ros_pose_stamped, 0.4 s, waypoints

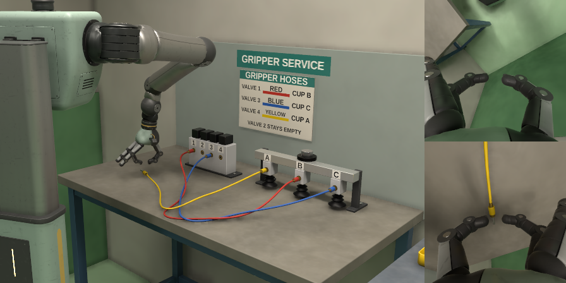R 483 -100 50, -2 13 -99, -71 70 11, 21, tips 0 -20 129, 23 103 129, 0 19 131, -23 103 129. L 382 402 232, 9 -9 -99, -40 91 -12, 21, tips 0 20 129, 23 -101 130, 0 -19 131, -23 -103 129. Base. Camera -1256 -940 645, 92 30 -25, 31 -95 0
right_pose: {position: {x: 0.4834, y: -0.1001, z: 0.0502}, orientation: {x: -0.382, y: 0.922, z: 0.064, w: 0.016}}
right_gripper: {position: 0.0212}
right_thumb: {thumb_x: 0.0000, thumb_y: -0.0201, thumb_z: 0.1285}
right_index: {index_x: 0.0230, index_y: 0.1027, index_z: 0.1289}
right_middle: {middle_x: 0.0000, middle_y: 0.0188, middle_z: 0.1307}
right_ring: {ring_x: -0.0230, ring_y: 0.1026, ring_z: 0.1292}
left_pose: {position: {x: 0.3823, y: 0.4017, z: 0.2315}, orientation: {x: -0.207, y: 0.976, z: -0.052, w: 0.037}}
left_gripper: {position: 0.0210}
left_thumb: {thumb_x: 0.0000, thumb_y: 0.0200, thumb_z: 0.1286}
left_index: {index_x: 0.0230, index_y: -0.1014, index_z: 0.1303}
left_middle: {middle_x: 0.0000, middle_y: -0.0187, middle_z: 0.1306}
left_ring: {ring_x: -0.0230, ring_y: -0.1026, ring_z: 0.1290}
base: {forward: 0.0000, left: 0.0000, turn_left: 0.000}

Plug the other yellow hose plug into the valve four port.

right_pose: {position: {x: 0.4808, y: -0.1057, z: -0.0002}, orientation: {x: -0.388, y: 0.919, z: 0.064, w: 0.014}}
right_gripper: {position: 0.0166}
right_thumb: {thumb_x: 0.0000, thumb_y: -0.0166, thumb_z: 0.1285}
right_index: {index_x: 0.0230, index_y: 0.1035, index_z: 0.1288}
right_middle: {middle_x: 0.0000, middle_y: 0.0153, middle_z: 0.1307}
right_ring: {ring_x: -0.0230, ring_y: 0.1021, ring_z: 0.1297}
left_pose: {position: {x: 0.3823, y: 0.4014, z: 0.2318}, orientation: {x: -0.204, y: 0.977, z: -0.053, w: 0.035}}
left_gripper: {position: 0.0208}
left_thumb: {thumb_x: 0.0000, thumb_y: 0.0193, thumb_z: 0.1288}
left_index: {index_x: 0.0230, index_y: -0.1029, index_z: 0.1293}
left_middle: {middle_x: 0.0000, middle_y: -0.0183, middle_z: 0.1310}
left_ring: {ring_x: -0.0230, ring_y: -0.1025, ring_z: 0.1294}
base: {forward: 0.0001, left: 0.0000, turn_left: 0.000}
